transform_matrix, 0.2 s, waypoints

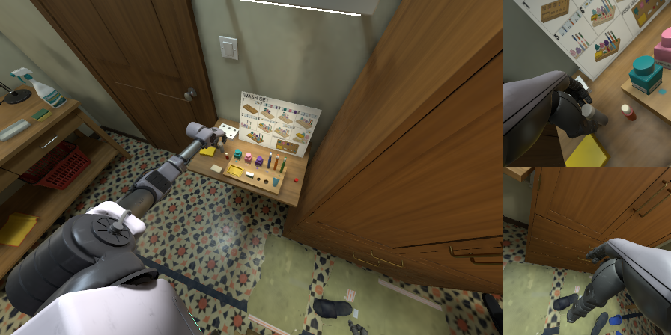R 270 -330 83, 0 0 -100, 100 0 0, 96, tips 15 -12 123, 26 105 124, 5 106 125, -16 106 122, -40 102 103. L 508 609 75, 0 0 -100, -98 -19 0, 35, tips 15 -22 124, 23 -71 125, 5 -72 126, -11 -40 66, -27 -38 59. Base. Head 45 60. Camera 207 47 856, 35 36 -87, 71 -70 0
right matrix: 0.001 1.000 0.000 0.270 1.000 -0.001 0.001 -0.330 0.001 0.000 -1.000 0.083; gripper: 0.096; thumb: 0.015 -0.012 0.123; index: 0.026 0.105 0.124; middle: 0.005 0.106 0.125; ring: -0.016 0.106 0.122; little: -0.040 0.102 0.103
left matrix: 0.187 -0.982 0.004 0.508 -0.982 -0.187 0.002 0.609 -0.002 -0.004 -1.000 0.075; gripper: 0.035; thumb: 0.015 -0.022 0.124; index: 0.023 -0.071 0.125; middle: 0.005 -0.072 0.126; ring: -0.011 -0.040 0.066; little: -0.027 -0.038 0.059
base: 0.000 0.000 0.000
head: 0.790 1.045

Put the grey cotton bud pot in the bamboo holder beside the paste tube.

right matrix: 0.000 1.000 0.000 0.270 1.000 0.000 0.001 -0.330 0.001 0.000 -1.000 0.083
left matrix: 0.187 -0.982 0.005 0.509 -0.982 -0.187 0.004 0.610 -0.003 -0.005 -1.000 0.070; gripper: 0.024; thumb: 0.015 -0.028 0.124; index: 0.022 -0.066 0.125; middle: 0.005 -0.067 0.126; ring: -0.012 -0.041 0.065; little: -0.027 -0.038 0.058
